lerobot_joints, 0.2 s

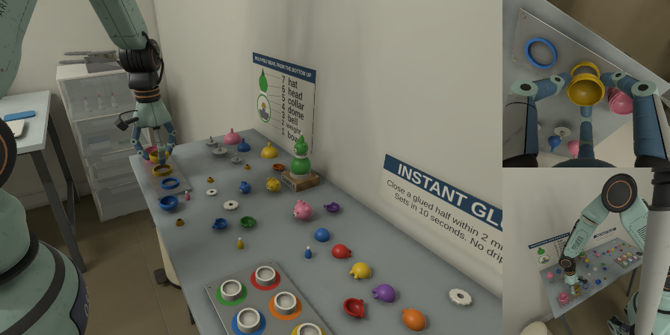R joints -47 25 116 -12 34 -33, 272 319 861, -1 0 -100, 0 100 0, 45, tips 0 -31 146, 26 15 146, -27 15 146. Torso joints 239. Base. Camera 145 -501 1239, 38 79 -47, 89 -45 -4
{"j1.pos": -47.0, "j2.pos": 24.6, "j3.pos": 116.5, "j4.pos": -12.4, "j5.pos": 33.6, "j6.pos": -32.9, "grip.pos": 32, "thumb_x.pos": 0.0, "thumb_y.pos": -31.1, "thumb_z.pos": 146.3, "index_x.pos": 25.8, "index_y.pos": 14.5, "index_z.pos": 145.8, "middle_x.pos": -26.7, "middle_y.pos": 15.4, "middle_z.pos": 145.6, "t1.pos": 239.3, "forward.pos": 0.0, "left.pos": 0.0, "turn_left.pos": 0.0}

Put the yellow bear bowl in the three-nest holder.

{"j1.pos": -46.8, "j2.pos": 25.8, "j3.pos": 116.8, "j4.pos": -12.9, "j5.pos": 31.9, "j6.pos": -32.4, "grip.pos": 21, "thumb_x.pos": 0.0, "thumb_y.pos": -21.4, "thumb_z.pos": 143.5, "index_x.pos": 13.5, "index_y.pos": 7.8, "index_z.pos": 141.5, "middle_x.pos": -14.4, "middle_y.pos": 8.4, "middle_z.pos": 141.4, "t1.pos": 239.3, "forward.pos": 0.0, "left.pos": 0.0, "turn_left.pos": 0.0}
